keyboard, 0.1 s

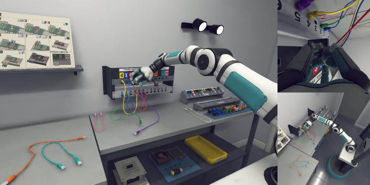R -33 207 941, -78 62 -1, -50 -64 -59, 8, tips 0 1 137, -14 5 114, 9 14 144, -4 17 140, 21 7 89. Base. Camera 1308, 0 27 96, 100 -2 0

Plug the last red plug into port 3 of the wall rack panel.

> r1 s1 e1 x8
